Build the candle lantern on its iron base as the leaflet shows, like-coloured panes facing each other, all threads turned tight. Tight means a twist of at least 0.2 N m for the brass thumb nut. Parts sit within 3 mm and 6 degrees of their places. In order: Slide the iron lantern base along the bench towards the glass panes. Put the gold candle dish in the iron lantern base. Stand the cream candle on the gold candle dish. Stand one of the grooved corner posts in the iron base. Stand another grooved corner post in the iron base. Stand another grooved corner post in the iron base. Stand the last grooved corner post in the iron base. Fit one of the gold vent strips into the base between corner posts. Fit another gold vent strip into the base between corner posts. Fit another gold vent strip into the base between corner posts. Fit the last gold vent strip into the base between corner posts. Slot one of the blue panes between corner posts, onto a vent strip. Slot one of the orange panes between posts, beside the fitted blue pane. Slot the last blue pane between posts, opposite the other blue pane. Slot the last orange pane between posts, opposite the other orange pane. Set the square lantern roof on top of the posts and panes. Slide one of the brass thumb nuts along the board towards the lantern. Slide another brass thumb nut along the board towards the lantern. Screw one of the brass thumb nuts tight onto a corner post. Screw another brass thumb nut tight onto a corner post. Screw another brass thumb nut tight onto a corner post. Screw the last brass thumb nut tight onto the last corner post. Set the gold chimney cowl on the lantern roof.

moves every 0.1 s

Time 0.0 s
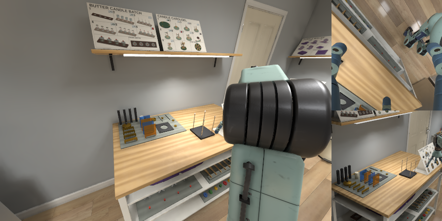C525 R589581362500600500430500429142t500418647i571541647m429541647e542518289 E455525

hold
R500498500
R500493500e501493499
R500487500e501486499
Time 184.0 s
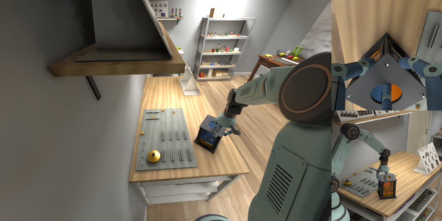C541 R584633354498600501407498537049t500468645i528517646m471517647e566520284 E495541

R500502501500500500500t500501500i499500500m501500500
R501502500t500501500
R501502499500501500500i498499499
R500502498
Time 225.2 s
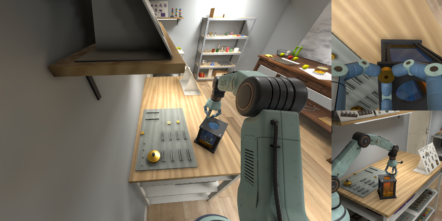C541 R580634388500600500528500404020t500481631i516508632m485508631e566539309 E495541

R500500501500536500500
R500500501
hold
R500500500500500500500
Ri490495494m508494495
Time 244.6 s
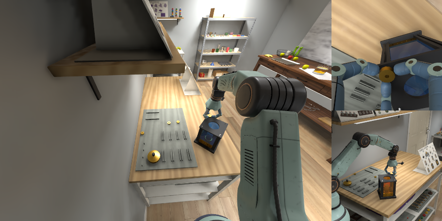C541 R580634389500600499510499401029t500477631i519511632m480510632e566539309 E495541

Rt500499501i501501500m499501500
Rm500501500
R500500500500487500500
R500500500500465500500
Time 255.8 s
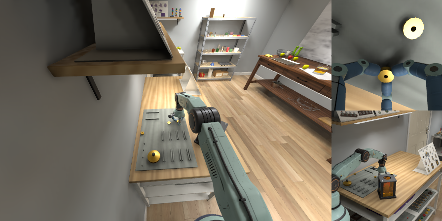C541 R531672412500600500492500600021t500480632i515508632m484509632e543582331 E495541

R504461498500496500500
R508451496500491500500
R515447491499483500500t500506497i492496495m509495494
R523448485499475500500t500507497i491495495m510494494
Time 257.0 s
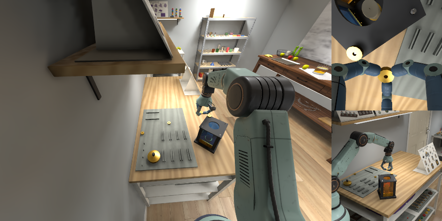C541 R567629391499600500401499514020t500481632i515508632m485509632e560539309 E495541

R538493478499458499500
R537494478499459499500
R537496478500460500500
R537498478500460500500
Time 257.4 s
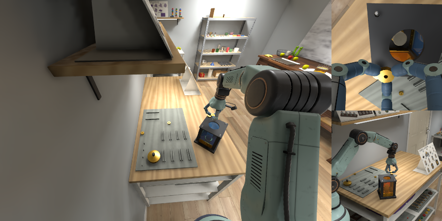C541 R583627381499600500411499454020t500481632i515508632m485509632e567533302 E496541

R537500478500460499500
R534502480500462499500
R527505483499469499500
R519506488499479500500
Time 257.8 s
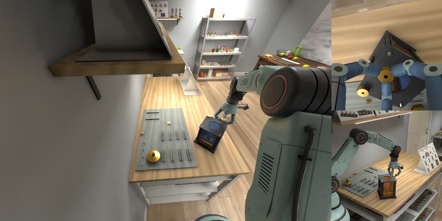C541 R596628373500600499444499417020t500481632i515508632m485509632e572530298 E495541

R510504494500489500500
R503501499500496499500
R500500500
hold
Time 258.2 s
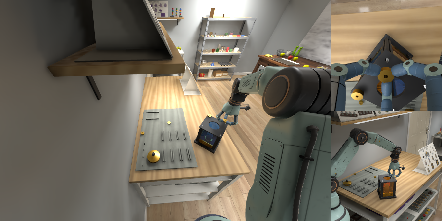C541 R598629372500600499450500413020t500481632i515508632m485509632e573530297 E495541

R500500500
R504502500
R508504499500500501500
R508505499
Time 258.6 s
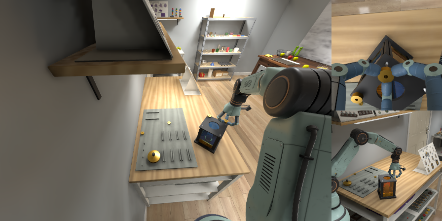C541 R600630372500600499450499413020t500481632i515508632m485509632e574530298 E496541

R505505499
R502506499
R501506500
R500505500
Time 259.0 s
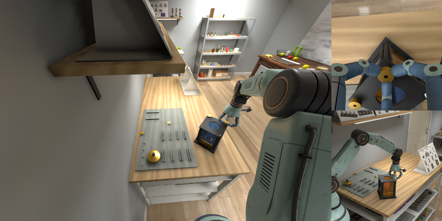C541 R601633371499600499450499413020t500481632i515508632m485509632e575531299 E495541

R500505500500504500500
R500503500500525500500
R500501500500548500500
R500501500499558500500t500507496i490496494m508494495
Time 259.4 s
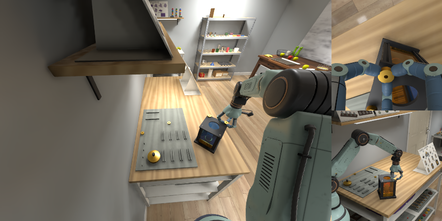C541 R601634371499600500416499446020t500481632i516508632m485509632e575531299 E495541

R500501500499560500500
R500501500500559500500
R500500500500560499500
R500500500499561500500
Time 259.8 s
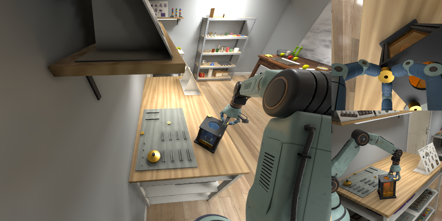C541 R601634372500600499405500532020t500481632i515508632m485509632e575531299 E495541

R500501500499560500500
R500501499500560500500
R500500499500560499500
R500500499500561500500
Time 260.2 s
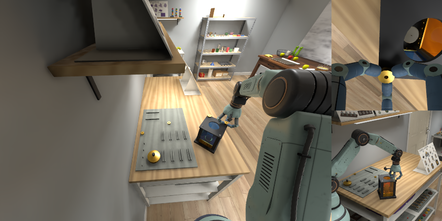C541 R601634372500600499466501594020t500481631i515509632m484510632e575531299 E495541

R500501499500560500500
R500500499500560500500
R500500499499561500500
R500500499500560500500
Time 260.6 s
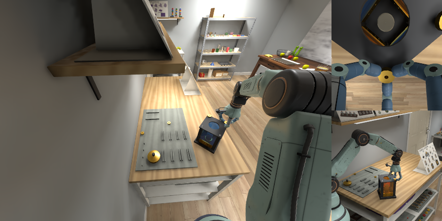C541 R601634372499600499553501585020t500481631i515509632m485510632e575531299 E495541

R499500499500560500500
R499500499500560500500
R499500499500560500500m509493493
R499500499500560500500
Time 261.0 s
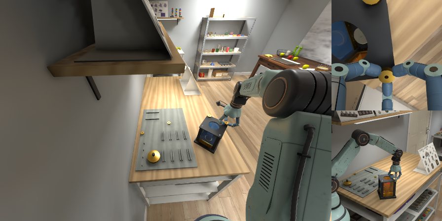C541 R601634372499600499599501511020t500482631i515509632m485510632e575531299 E495541

R499500499500561500500
R499500499500559499500
R499500499499560499500
R499500499500560500500
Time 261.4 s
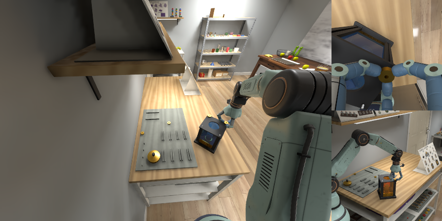C541 R601634371500600499571499429020t500481631i515509632m485510631e575531299 E495541

R499500500500560500500
R499500500500560500500
R499500500500556499500
R499500500500535499500
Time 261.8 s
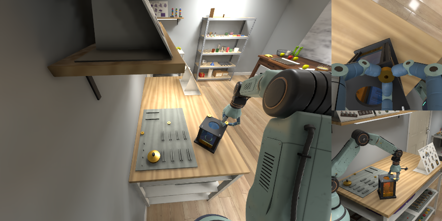C541 R601634371500600499496499400020t500481632i515509632m485510631e575531299 E495541

R499500500500513500500
Ri490496494m509494495
hold
Rt500505497i492497496m507495496
R499500500500498500500t500502499i497499499m502498499
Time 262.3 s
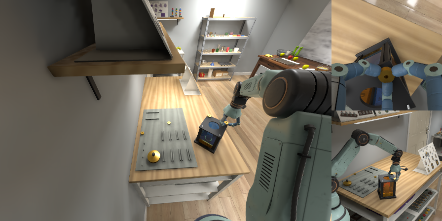C541 R601634371499600499491499400020t500481632i515509632m485510632e575531299 E495541

R499500500500493500500t500499500i501500500m499500500
R499500500500473500500t500497500i503501500m497501500
R499500500500452500500t500496500i503502500m497502500
R500500500500442500500
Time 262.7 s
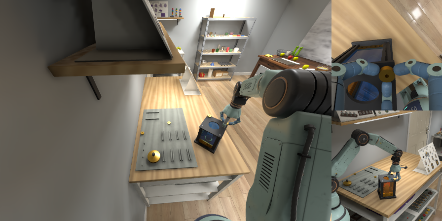C541 R601634371500600499539499408027t500477632i519511632m482511632e575531299 E495541

R500500500500439500500t500499500
R500501501500439501500
R500500501500440501500i501500500m499500500
R501500501500440501500
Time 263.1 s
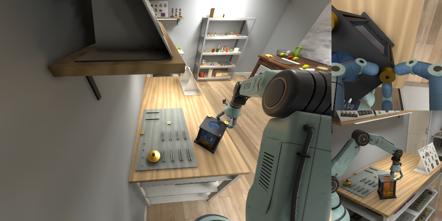C541 R601634372499600499596500474029t500477632i519511632m481512632e575532299 E495541

R501500501501441500500t500499500m499500500
R500500500501440500500t500499501i501501500m499500500
R500500500500440500500
R500500500500440501500
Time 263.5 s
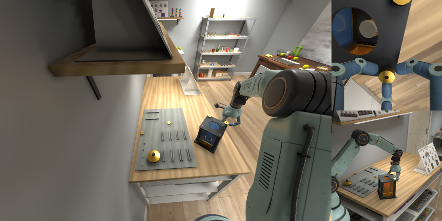C541 R601634372500600499580501559031t500476633i520512632m480512632e575531299 E495541

R500500500500441501500
R500500500500440500500m499500500
R500500500500440500500
R500500500500441500500
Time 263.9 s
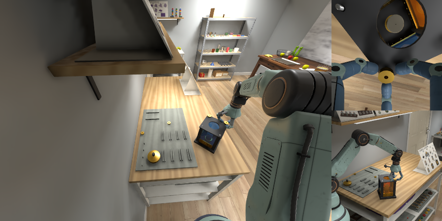C541 R601634372499600499504501600032t500476633i521512632m479511632e575532299 E495541

R500500500500441500500
R500500500500441501500
R500500500500440501500
R500500500500440500500
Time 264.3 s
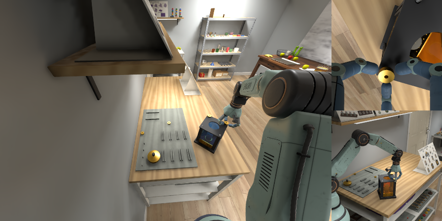C541 R601634372499600499433500574032t500476633i521512632m479511632e575532299 E495541

R500500500501439500500
R500500500501441500500
R500500500500441500500
R500500500500441500500
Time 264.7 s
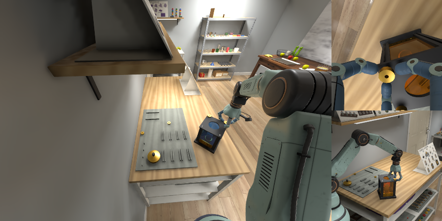C541 R601634372499600499402499482032t500476633i521512632m479511632e575532299 E495541

R500500500500440500500t500505500i496497500m504498500
R500500500500440500500
R500500500500444501500t500505500i496498500m504498500
R500500500500465501500t500504500i496498500m504498500
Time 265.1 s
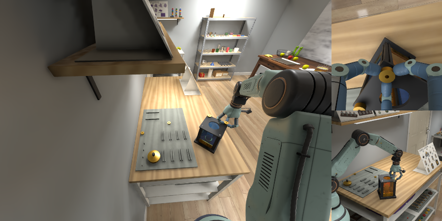C541 R601634372499600499447499415024t500481633i517511633m483510632e575532299 E495541

Rt500499500i500500499m504498500
Rt500500499i498498499m502499499
Rt500503497i494495496m506497496
R500500500500504500500t500506496i492494495m507496495
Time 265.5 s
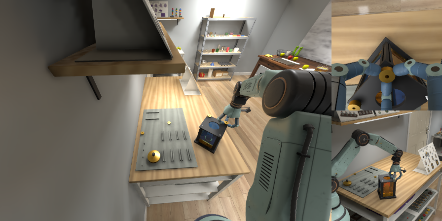C541 R601634372499600499450499413022t500481632i517510633m484509632e575532299 E495541

R500500500500525499500t500505497i492495495
R500500500500547499500m506497496
R500500500500557500500i492496495m507497496
R500500500500560500500t500505497i491495494m507496495
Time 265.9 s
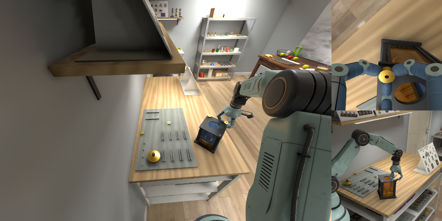C541 R601634372499600499406499465021t500481632i517509632m485509632e575532299 E495541

R500499500499561500500t500506496i490495493m508495494
R500499500499560500500t500507496i489494493m509495494
R500499500500559499500
R500499500500559499500
